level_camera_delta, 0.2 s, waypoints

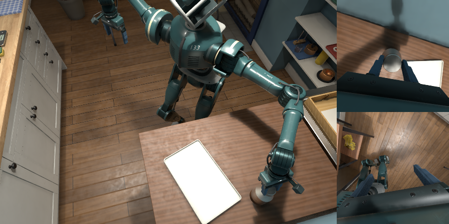R -286 732 915, 0 100 0, -80 0 60, 110. L 385 911 190, 9 95 -29, -95 0 -30, 48. Base. Camera 1918, -2 85 53, 100 3 0

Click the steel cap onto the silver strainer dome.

R500500500 L500505500500500500491 B500500500
